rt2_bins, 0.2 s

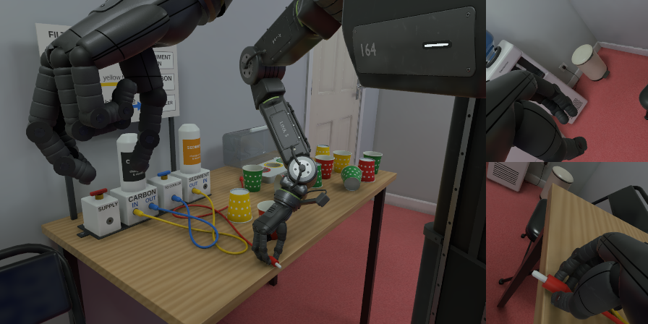R 178 -262 12, 0 15 -99, 98 20 3, 8, tips 12 30 104, 20 51 105, 5 50 105, -8 34 48, -18 35 44. L 452 119 355, 0 0 -100, -97 -26 0, 23, tips 13 -21 104, 20 -57 105, 6 -57 105, -8 -34 55, -18 -33 50. Base. Camera 430 363 418, -27 -92 -27, -96 28 1

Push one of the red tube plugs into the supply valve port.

0 129 128 132 127 129 124 255 128 128 128 128 128 128 128 128 128 128 128 128 128 128 128 128 128 128 128 128 128 180 128 128 128 128 128 128 128 128 128 128 128 128 128 128 128 128 128 128
